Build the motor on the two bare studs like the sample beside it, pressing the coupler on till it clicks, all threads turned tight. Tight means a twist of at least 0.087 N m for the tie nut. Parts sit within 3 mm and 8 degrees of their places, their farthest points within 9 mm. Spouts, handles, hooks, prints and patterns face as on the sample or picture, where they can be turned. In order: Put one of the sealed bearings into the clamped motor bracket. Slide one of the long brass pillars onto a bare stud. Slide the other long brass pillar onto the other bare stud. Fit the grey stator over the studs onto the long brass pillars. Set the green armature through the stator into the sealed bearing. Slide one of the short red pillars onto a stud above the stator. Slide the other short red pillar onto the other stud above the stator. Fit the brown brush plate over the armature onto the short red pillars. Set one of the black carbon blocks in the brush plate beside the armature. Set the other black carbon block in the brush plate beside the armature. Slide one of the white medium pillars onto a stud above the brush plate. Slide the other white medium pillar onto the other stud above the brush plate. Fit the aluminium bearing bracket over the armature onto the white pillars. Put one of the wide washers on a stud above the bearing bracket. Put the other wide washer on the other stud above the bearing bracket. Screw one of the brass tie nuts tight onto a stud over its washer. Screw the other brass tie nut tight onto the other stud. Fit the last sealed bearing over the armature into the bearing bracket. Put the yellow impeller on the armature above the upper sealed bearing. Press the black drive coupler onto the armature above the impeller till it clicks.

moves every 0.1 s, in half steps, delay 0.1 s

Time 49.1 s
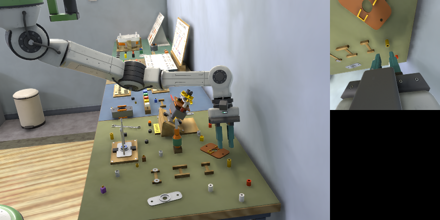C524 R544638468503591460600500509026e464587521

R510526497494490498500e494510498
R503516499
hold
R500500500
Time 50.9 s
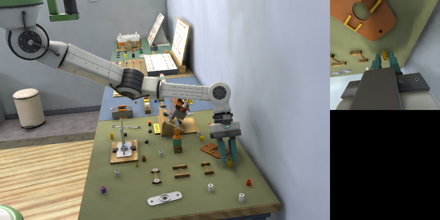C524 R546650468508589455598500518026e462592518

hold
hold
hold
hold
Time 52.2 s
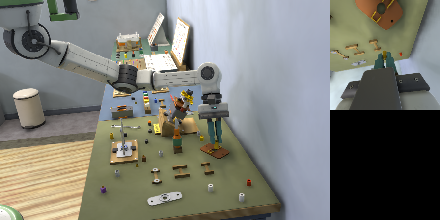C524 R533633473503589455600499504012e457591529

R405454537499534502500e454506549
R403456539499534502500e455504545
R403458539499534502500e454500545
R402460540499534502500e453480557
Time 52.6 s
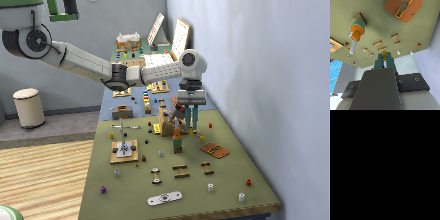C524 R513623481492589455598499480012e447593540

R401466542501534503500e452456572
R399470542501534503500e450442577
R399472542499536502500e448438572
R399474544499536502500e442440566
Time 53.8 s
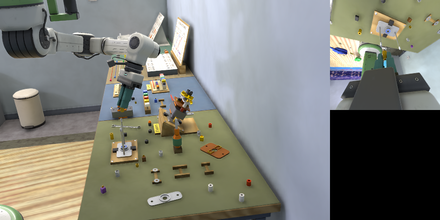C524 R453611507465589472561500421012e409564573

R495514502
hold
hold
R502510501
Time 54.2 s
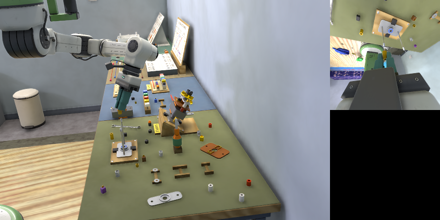C524 R451614508464589472560500420012e406565573

R502520501
R503524499
R500522500
R500524500
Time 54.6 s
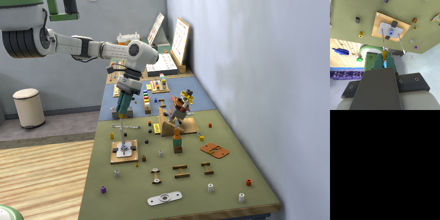C524 R452618508464589472560500420012e406567573

R500530500
R500548500
R500564500
R500570500
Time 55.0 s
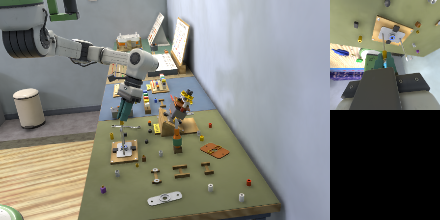C524 R452627508464589472560500420012e405571572

R500572500e497526490
R500568500e499522491
R500558500e498526489
R500540500e497520490
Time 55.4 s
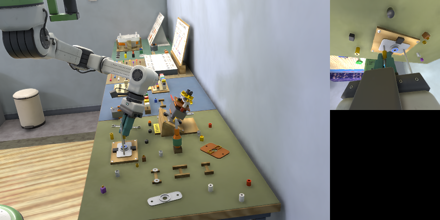C524 R452642508463589472560500420012e405578569

R500524500
R500510500
hold
hold
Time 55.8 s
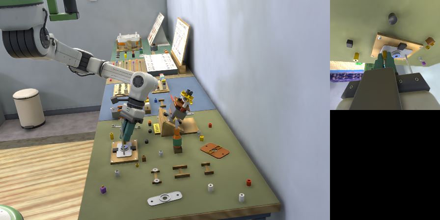C524 R452646508464589472560500420012e404581568

R500502500500500500510
R500502500500500500507
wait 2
R500492500
R500480500
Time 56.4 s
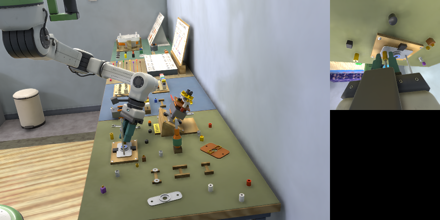C524 R452647508464589472560500420019e404581568

R498460499
R498438499
R500418500
R500404500
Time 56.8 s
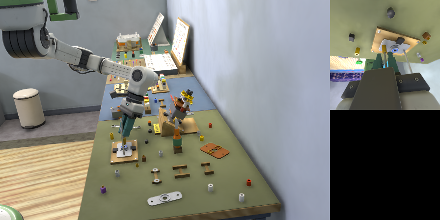C524 R452639508464589472560500420019e404578569

R499406502500502500500e511452517
R497422503e508456514
R490450509500504500507
R482482521499506502500e481476510
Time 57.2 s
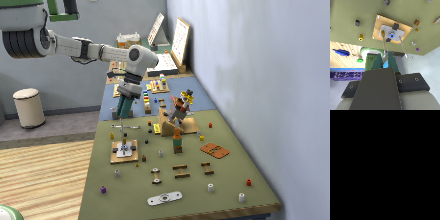C524 R451620509464589473559500420019e406568573

R470516534499510502500e469464514
R459542547500514500500e453476510
R452560555500516500500e443498504
R449568556500518500500
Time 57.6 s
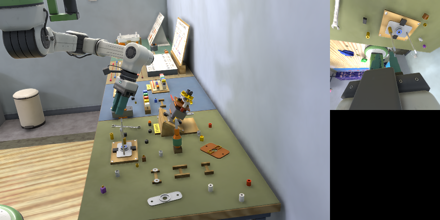C524 R445622516462589476553500415026e399562575

R459570549500516500500
R473572533502510501500
R485564518502506501500
R493546506
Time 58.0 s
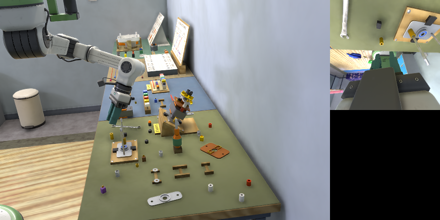C524 R437637525459589480544500410026e389566574

R499526502
hold
R500500500
hold
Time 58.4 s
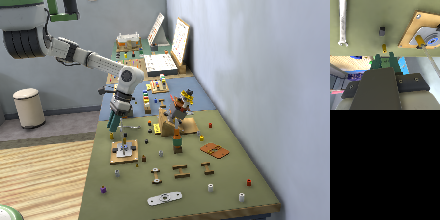C524 R436644527459589480543500410026e389570573

hold
R500504500
R501512498
R501522498
R500528500
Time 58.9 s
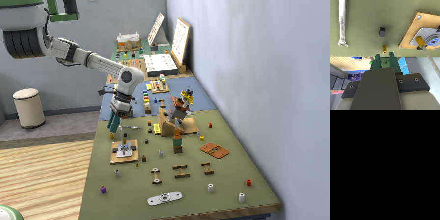C524 R436645526459589481543500410026e389570573

R500526500
R500518500
hold
hold
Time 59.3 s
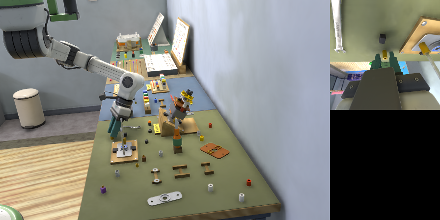C524 R436650526459589481543500410026e389573572

R500500500500500500474
hold
hold
hold
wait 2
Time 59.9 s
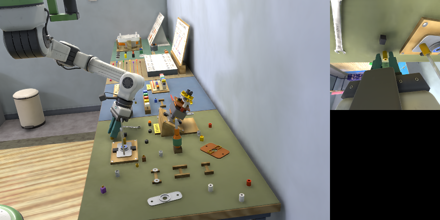C524 R436650526459589481543500410019e389573572

hold
hold
R500496500
R500486500
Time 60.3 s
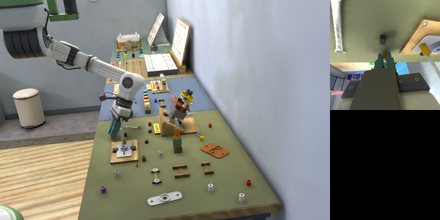C524 R436650526459589481543500410012e389573572

R499474497
R501450498e498470510
R502428494e501460513
R511416476e517466511
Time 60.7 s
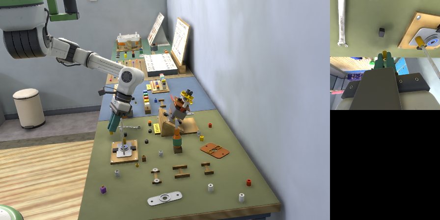C524 R436642526459589481543500410012e389570573

R520416456500502500500e538474508
R528420442500504500500e558478504
R531426433e570482500
R533434427499502502500e583486494
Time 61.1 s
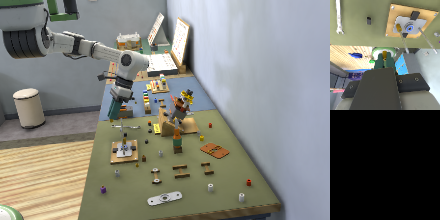C524 R441625516459589482542500409012e396563575

R535442423500504500500e591488489
R539452418498504499500e597494480
R539462416498504499500e600498471
R536480426e589504467
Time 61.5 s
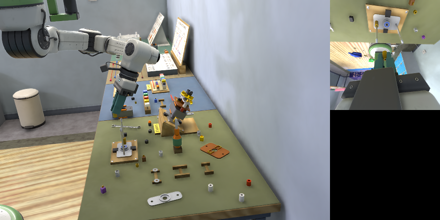C524 R449613499458589483539500408012e416561573

R529494438500502500500e571506471
R516508463
R506516483
R501514496
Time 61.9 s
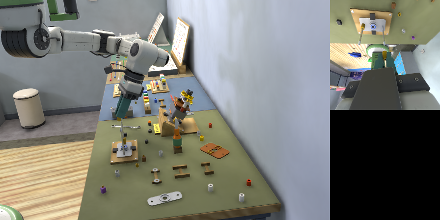C524 R454612488458589483538501407012e431562566

hold
R500500500
hold
R500502500
R500510500498502499500
R500520500497502501500
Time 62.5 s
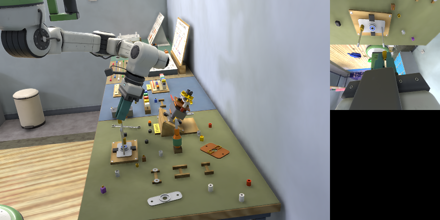C524 R454614488458589483538500407012e432563566

R500522500
R500522500
R500524500
R499530502
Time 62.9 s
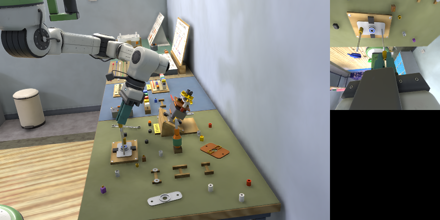C524 R454619488457589483537500407012e431566565

R499546502
R500564500
R501572498e495532492
R500572500e495528492
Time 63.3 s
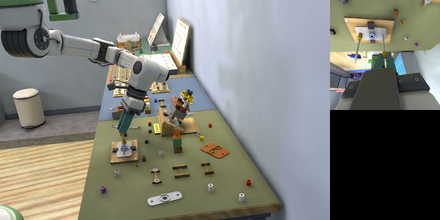C524 R454629488457589483537499407012e429571564

R500568500
R500560500
R500542500
R500524500
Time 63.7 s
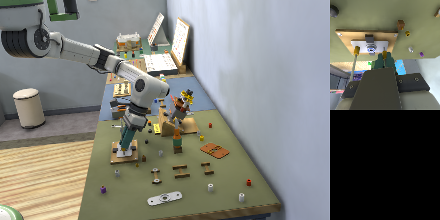C524 R454643488457589483537500407012e428578562

hold
R500502500
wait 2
R500500500500500500510
R500500500500500500507
hold
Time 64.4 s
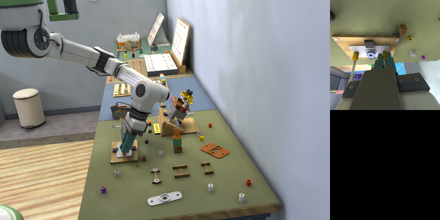C524 R454646488457589482537499407012e428579561

hold
R500500500
hold
R500492500
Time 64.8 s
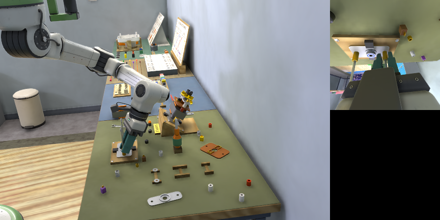C524 R454647488457589482537499407019e428580561

R500480500
R500456500
R500428500
R500406500e511452517
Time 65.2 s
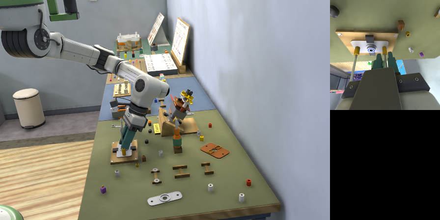C524 R454640488457589482537499407019e428578562

R498394499e513444518
R498396506501500498500e507446515
R495412519e494450517
R492440544502502494540
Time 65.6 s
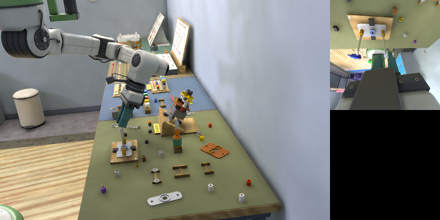C524 R454618489459589483537499407019e430567566

R487468574503506491540
R485490599505508487540
R482502611505508487540
R482510613506508485540e392474526
